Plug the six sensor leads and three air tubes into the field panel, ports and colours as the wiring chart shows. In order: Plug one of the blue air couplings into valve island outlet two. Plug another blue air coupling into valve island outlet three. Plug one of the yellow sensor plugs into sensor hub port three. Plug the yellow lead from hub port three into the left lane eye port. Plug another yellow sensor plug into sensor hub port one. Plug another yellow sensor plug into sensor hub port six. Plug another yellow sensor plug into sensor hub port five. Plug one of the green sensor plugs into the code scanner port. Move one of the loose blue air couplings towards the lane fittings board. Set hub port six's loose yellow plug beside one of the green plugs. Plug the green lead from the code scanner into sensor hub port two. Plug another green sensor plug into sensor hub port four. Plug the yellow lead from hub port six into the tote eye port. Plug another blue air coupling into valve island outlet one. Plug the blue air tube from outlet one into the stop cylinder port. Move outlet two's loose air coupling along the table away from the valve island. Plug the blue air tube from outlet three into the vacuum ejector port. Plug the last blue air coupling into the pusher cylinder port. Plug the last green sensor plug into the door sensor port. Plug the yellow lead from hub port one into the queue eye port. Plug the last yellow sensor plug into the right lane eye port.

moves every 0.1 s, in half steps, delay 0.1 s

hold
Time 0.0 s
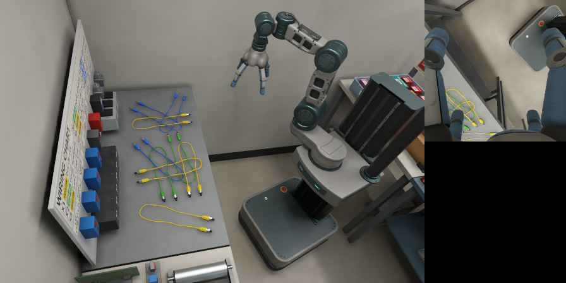C551 R564696509500600500549500413161t500407658i593500658m500593658r407500658e625640479

Ri503500499r497500499
Ri511500495r489500495
Ri518500490r482500490
Ri521500487r479500487
hold
Ri512500491r488500491
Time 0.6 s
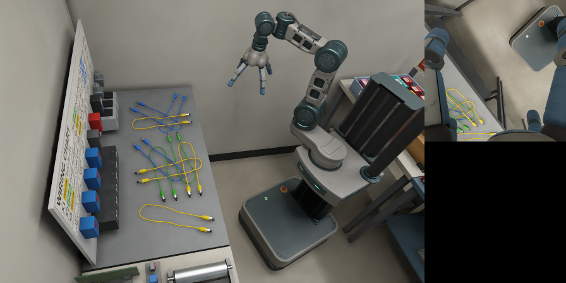C551 R564696509500600500549500413161t500407658i615500646m500593658r385500646e625640479

Ri509500493r491500493
hold
Rt500501500i504500497m500499500r496500497
R501500491500504500500t500512500m500488500e506500504
R501500477500508500500e511500503
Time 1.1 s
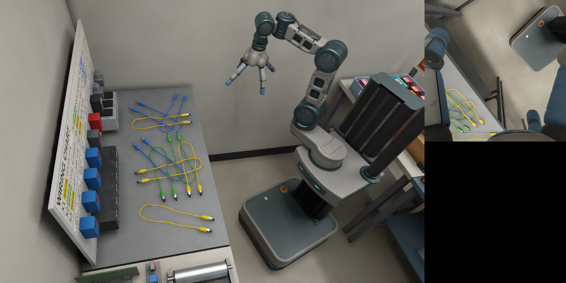C551 R564696509500600500549500413161t500408658i624500638m500592658r376500638e625640479

R504500461500514500500t500511499m500489499e516498492
R503500444500520500500t500511499m500490499e520498472
R503502432500526500500t500512500m500489500e524500446
R505502420500530500500t500513500m500488500e521504422
R506500410500534500500t500513500m500488500e523506436
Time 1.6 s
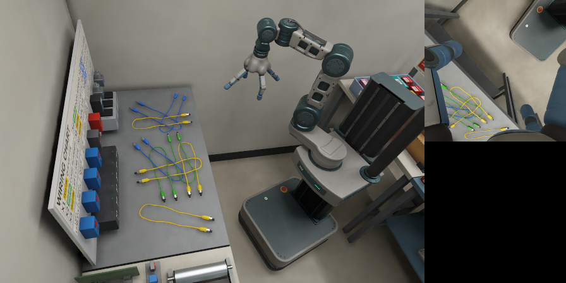C551 R565696493499600500529500404121t500431657i624500638m500571658r376500638e631640468

R506498403500536500500t500512500m500488500e528508470
R509496405499536498500t500512500m500488500
R507500405499536498500t500512500m500488500
R504502404499536498500t500512498m500488500
R503502408500534500500t500512488m500488498
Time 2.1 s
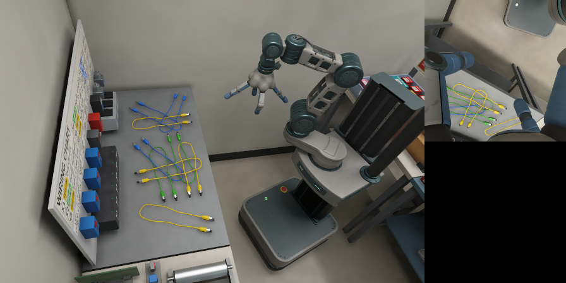C551 R566696469500600500498500400087t500449657i624500638m500555658r376500638e637642462

R505500418500530500500t500511481m500488489
R503498425500528500500t500512475m500488481
R503500438500524500500t500505486m500487473
R503500451500518500500t500503491m500490480e500504481
R503500470499512498500t500502496m500497488e499502484
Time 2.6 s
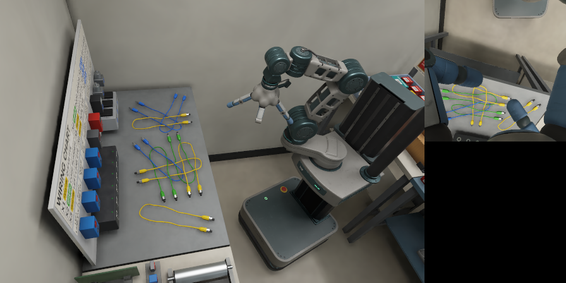C551 R567696449499600501472500404050t500466631i624500638m500535635r376500638e638644456

Rt500500499m500502501e498500494
R499502498t500502498i499500501m500498500r501500501
Rt500500499i499500500m500501500r501500500
Rt500503498i499500501m500497497r501500501
Rt500504497i495500504m500495495r505500504 E510507
